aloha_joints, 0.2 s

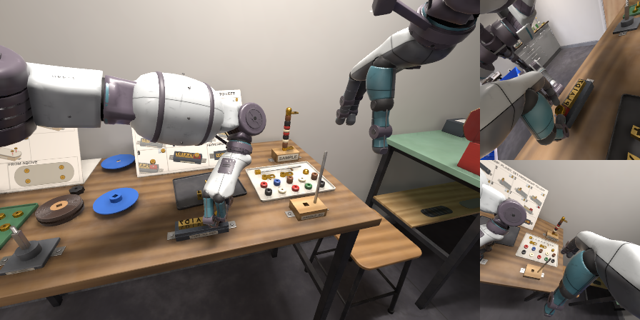R joints 136 58 -67 122 -102 97 -120, 659 -218 282, 0 0 -100, 100 0 0, 119, tips 21 -14 152, 30 130 154, 6 130 155. L joints 142 22 -114 88 134 -103 -137, 665 61 38, -4 1 -100, 96 -28 -5, 14, tips 25 -33 133, 26 -79 135, 9 -56 79. Torso joints 287. Camera 267 2 423, 88 2 -48, 3 -100 0
[2.485, 0.380, -1.990, 1.534, 2.332, -1.795, -2.391, 0.12, 0.025, -0.033, 0.133, 0.026, -0.079, 0.135, 0.009, -0.056, 0.079, 2.372, 1.016, -1.167, 2.125, -1.779, 1.693, -2.096, 1.00, 0.021, -0.014, 0.152, 0.030, 0.130, 0.154, 0.006, 0.130, 0.155, 0.287]

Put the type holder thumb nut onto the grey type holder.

[2.478, 0.474, -1.997, 1.529, 2.485, -1.596, -2.044, 0.12, 0.025, -0.033, 0.133, 0.026, -0.081, 0.135, 0.009, -0.055, 0.083, 2.371, 1.017, -1.167, 2.126, -1.780, 1.692, -2.095, 1.00, 0.021, -0.014, 0.152, 0.030, 0.130, 0.154, 0.006, 0.130, 0.155, 0.288]
